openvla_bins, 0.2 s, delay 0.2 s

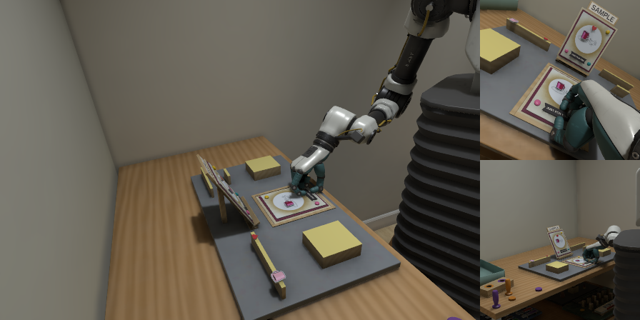R 187 99 787, 5 97 24, -95 12 -30, 5, tips 18 33 104, 18 62 107, 7 43 71, -10 40 62, -21 40 57. Base. Camera 484, -9 -88 -46

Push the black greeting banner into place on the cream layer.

128 126 126 132 132 118 28 128 128 128 128 128 128 128 128 128 128 128 128 128 128 128 128 128 128
